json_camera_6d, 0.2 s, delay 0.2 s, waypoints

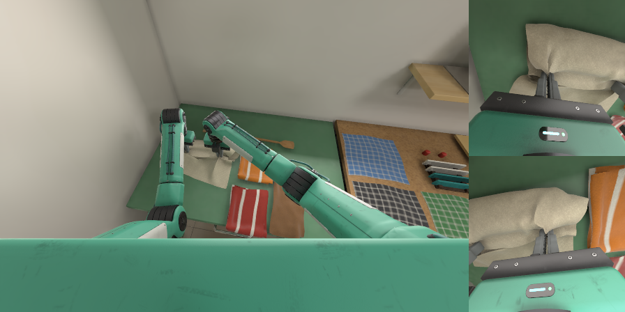R -68 -9 838, 1 54 84, 98 15 -11, 5. L -228 -30 853, 1 54 84, 98 15 -11, 4. Base. Head 0 55. Camera 1504, 0 -57 -82
{"right": {"position": [-0.068, -0.009, 0.838], "rotation": [0.189, -0.825, 0.532, 0.982, 0.152, -0.113], "gripper": 0.005}, "left": {"position": [-0.228, -0.030, 0.853], "rotation": [0.187, -0.825, 0.534, 0.982, 0.153, -0.107], "gripper": 0.004}, "base": [0.000, 0.000, 0.000], "head": [0.000, 0.961]}

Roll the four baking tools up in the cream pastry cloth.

{"right": {"position": [-0.070, -0.009, 0.838], "rotation": [0.188, -0.826, 0.532, 0.982, 0.150, -0.114], "gripper": 0.030}, "left": {"position": [-0.229, -0.030, 0.853], "rotation": [0.183, -0.818, 0.546, 0.983, 0.150, -0.104], "gripper": 0.006}, "base": [0.000, 0.000, 0.000], "head": [0.000, 0.958]}
